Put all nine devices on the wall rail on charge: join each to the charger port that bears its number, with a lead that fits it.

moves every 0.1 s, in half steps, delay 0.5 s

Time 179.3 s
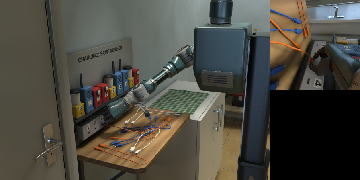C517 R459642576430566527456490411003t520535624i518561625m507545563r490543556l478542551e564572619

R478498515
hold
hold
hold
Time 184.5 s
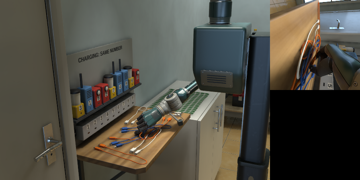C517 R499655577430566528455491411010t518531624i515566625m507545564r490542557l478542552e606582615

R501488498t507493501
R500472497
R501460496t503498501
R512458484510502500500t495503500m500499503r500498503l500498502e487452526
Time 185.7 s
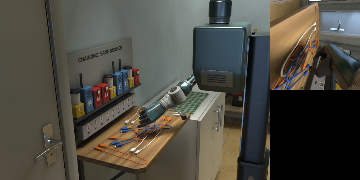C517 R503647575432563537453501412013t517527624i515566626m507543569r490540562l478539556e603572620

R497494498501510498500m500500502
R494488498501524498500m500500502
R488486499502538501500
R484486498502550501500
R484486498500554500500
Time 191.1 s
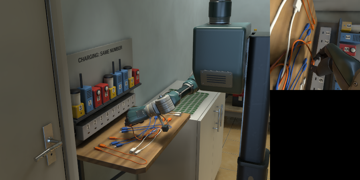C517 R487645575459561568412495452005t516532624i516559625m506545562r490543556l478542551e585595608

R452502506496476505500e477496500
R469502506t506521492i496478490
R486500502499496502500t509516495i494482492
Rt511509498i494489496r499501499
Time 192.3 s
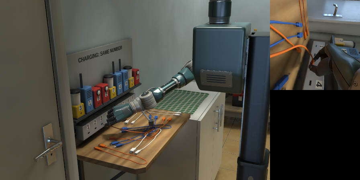C517 R463644573425556535449485415005t520532624i516559625m506545562r490543555l478542551e576587613

hold
hold
hold
R498498499511490496500
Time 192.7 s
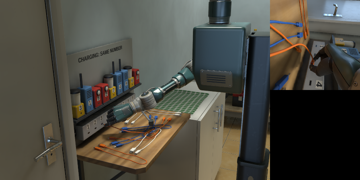C517 R463644573425556535449485416005t518533624i516560625m506545562r490543555l478542551e576587613

R496498499523480493500
R493498502527478491500t499511497i501487496
R496500502526478490500t499510497i501489496
R497498500516486492500t499513496i502486495
Rt501516495i503484494
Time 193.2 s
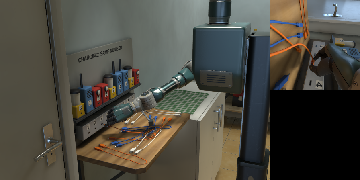C517 R463644573425556535449485416005t517533624i516560626m506545562r490543555l478542551e576587613

Rt501514496i503486495
Rt501510497i502489496
hold
R501500498497502500500
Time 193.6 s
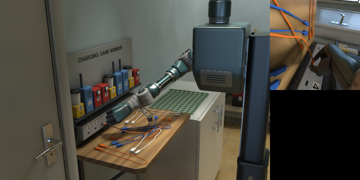C517 R462643573423555533462504407005t516532624i516559626m506545562r490543555l478542551e567575618

R501498498490506503500t501511497
R501498498489510504500
R500498500493506502500
R498500499
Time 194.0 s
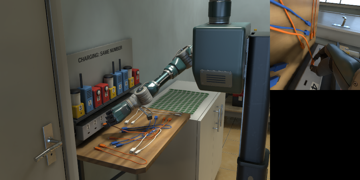C517 R461643573423555533464506407005t516532624i517559625m506545562r490543555l478542551e565572619

R496500499
R496500499
R496498499
R494498501t500512496
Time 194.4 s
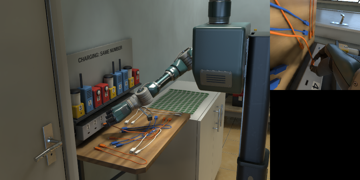C517 R462643574424556533460501408005t516532624i516559625m506545562r490543555l478542551e568576618

R493498502t500515495i502487495
R493498502t501518494i503484494
Rt501520493i503481492
R494498501t501522492i503479491
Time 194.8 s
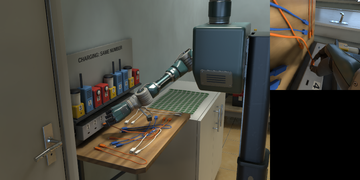C517 R461644574424556533460500408005t516532624i516559625m506545562r490543555l478542551e568576618

Rt501524491i503477490
R494498501
hold
R492498501
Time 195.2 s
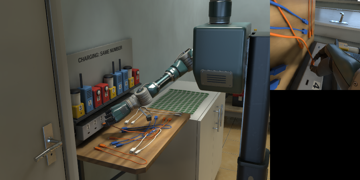C517 R461643574424556533460500408005t516532624i517559625m506545562r490543555l478542551e568576618

hold
hold
R500498497
R505498494
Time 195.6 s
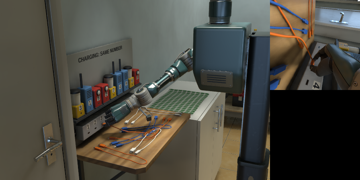C517 R460644574424556533460500408004t516532624i518558625m506545562r490543555l478542551e567576618

R505498494
Rt503525491
hold
hold
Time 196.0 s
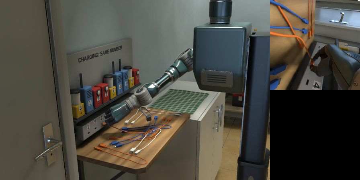C517 R460644574424556533460500408004t516532624i519558625m506545562r490543555l478542551e567576617

R501500496
R504500495499500502500t505521493i501480491
R505498494488504503500t505513496i499487495
R505496494476508504500t505510497i499490496
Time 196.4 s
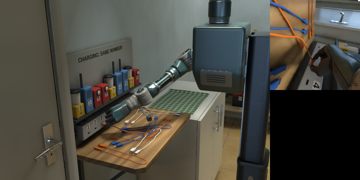C517 R461643574424556533460500409004t514533624i519558625m506545562r490543555l478542551e568576618

R504496498483506502500
R503498500494502501500t502511497
R498498499t500511497
hold
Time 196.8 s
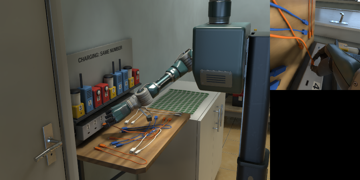C517 R461644574424556533460499409004t514533624i518558625m506545562r490543555l478542551e569577617

hold
hold
hold
hold
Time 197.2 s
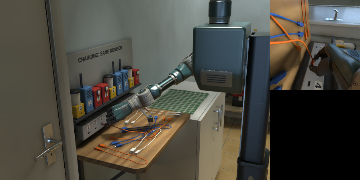C517 R462643573424558530456488411005t517532624i516559625m506545562r490543555l478542551e573582616

hold
hold
hold
hold
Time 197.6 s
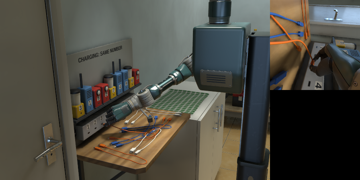C517 R462643573424558529456488411005t516532624i516559625m506545562r490543555l478542551e573582616

hold
hold
hold
Rt500512497
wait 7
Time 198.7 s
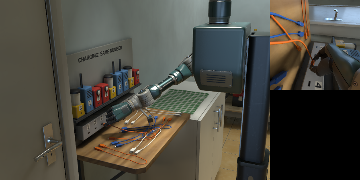C517 R462643573424558530456488411005t516532624i516559625m506545562r490543555l478542551e573582616

hold
R498500496510502497500
R498502496518502494500
R497500498515502494500t500513496i502489496
R496500499t500512496i502490497
hold
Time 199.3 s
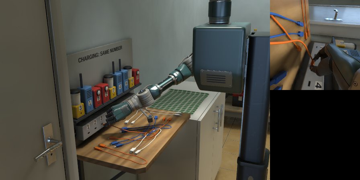C517 R462643573424558530456488411005t515532625i516559625m506545562r490543555l478542551e573582616

R497498500
R493498502t501511497
Rt501512497i501488496
R493500502t501515496i502486495
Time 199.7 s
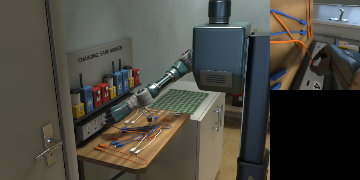C517 R461644574427558536455498411005t515532624i516559625m506545562r490543555l478542551e568578617

Rt501518494i502484494
Rt502521493i503482493
Rt502523491i503480491
R494498501t503526490i504478490
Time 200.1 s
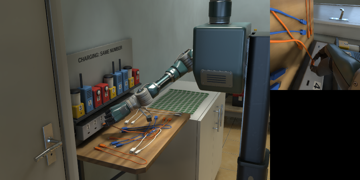C517 R461644574427558536455498411005t515532624i517559625m506545562r490543555l478542551e567577617

R498498499
R502498497t502525490
R507498495
R509498495
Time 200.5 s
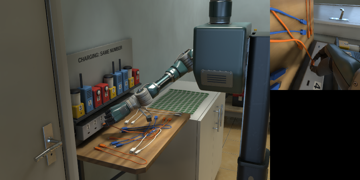C517 R461644574427558535455498411005t515532624i517558625m506545562r490543555l478542551e567577617

R509500495t503518494i503485494
Rt502511497i501491497
hold
R500498497
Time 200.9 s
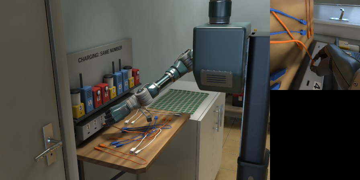C517 R461644573427558536455498411004t514532624i516558625m506545562r490543555l478542551e568577617

Ri502490497
R500498497498502499500
R500498500494504498500
R499496502491506498500
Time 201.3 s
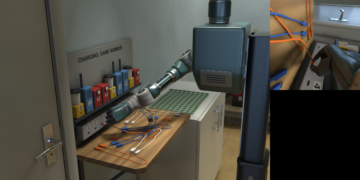C517 R462644573427558536455498411005t514532624i516559625m506545562r490543555l478542551e569577617

R499498502
R496498499
R496498499
R496498499
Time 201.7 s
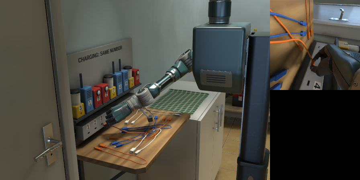C517 R462644573427559536454497411005t514532624i516559625m506545562r490543555l478542551e568577617

R497500500
R494498501
R493498502t503512496i501489496
Rt503515495i502486495
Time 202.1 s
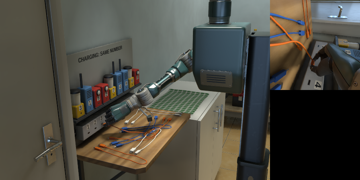C517 R461643574428560535452494413005t514532624i516559625m506545562r490543555l478542551e568577617

Rt502517494i502483494
Rt502520493i503481492
Rt502522492i503479491
Rt502524491i504477490
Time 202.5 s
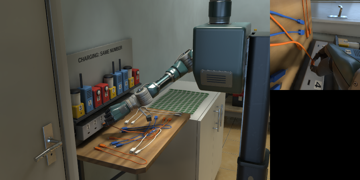C517 R460643574428560535452494412005t515532624i516559625m506545562r490543555l478542551e568577617

hold
R496498502501498498500t504534484i507469483r500500501
R496498502504496495500t504536482i504466481
R496498502504496495500t505537482i504466480
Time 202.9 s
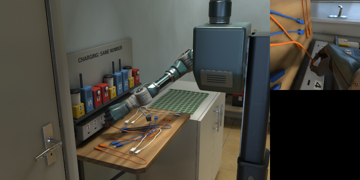C517 R460643574428560535452494412004t516533624i516559625m506545562r490543555l478542551e568577617

R493498505
R491498508
R488498509
R487498510
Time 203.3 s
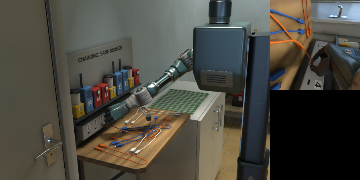C517 R460643574429561535453495412004t515533624i517558625m506545562r490543556l478542551e567577617

R486498512
R484498513
R483498515
R482498514
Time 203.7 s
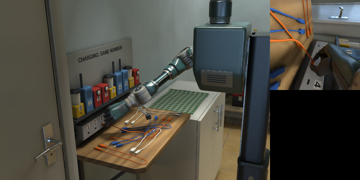C517 R460643575429562534454497411004t515533624i517558625m506545562r490543556l478542551e565574618

R484498513
R484498513
hold
R484500513
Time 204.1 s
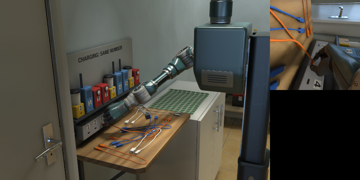C517 R459643575429562534455496411004t515533624i517558625m506545562r490543556l478542551e564573618

hold
hold
R490500510
R499500502t503535483i506466481r500500499
R502500501t501518494i502483493
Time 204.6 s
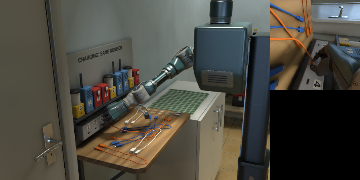C517 R458643576429562533455496411003t517534624i517558625m506545562r490543556l478542551e564573618

R502498501t501500500i501500500r500500501
Rt501499500i501501500r500500501
Rt501498500i501501500
Rt500498500i499501500
Rt500497500i499502500
Rt499496500i498504499m500499505r500498503l501498502
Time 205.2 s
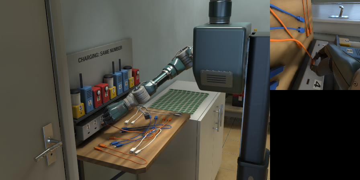C517 R459643575429562534454497411004t516533624i516559625m506545562r490543556l478542551e564574618

Ri499504499m500498507r500499504l501498505
Ri499503500m500499504r500498506l501498505
R501500496i499501500m500498504r500500504
Rm500499504r500500503l500500502
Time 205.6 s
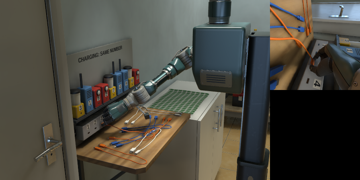C517 R459643576429562534454497411008t517531624i517562626m506545562r490543557l478542551e565574618

Ri500499500r500500502l500500502
Rr500500502
Rt499500500m500501502l500500502
Rr500499501
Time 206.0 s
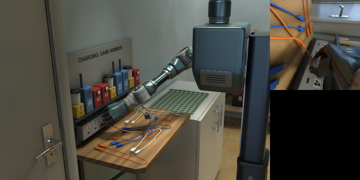C517 R459643576429562535454497411013t516528624i515567625m506543568r490541562l479539556e565574618

R504496495r500499501
R511492493m500501502
R519484489
R527476485t500498500i500502500
R537466491500494500500t500492500i500507500
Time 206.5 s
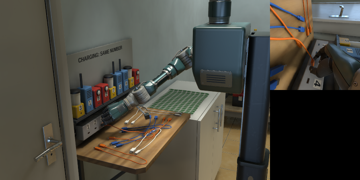C517 R459643576429562535454497411012t515527624i515567625m507542572r490541565l478539559e565574618

R549456506502486501500t500490500i500509500
R555464530503474500500
R555482559503462500500
R548500578503454500500
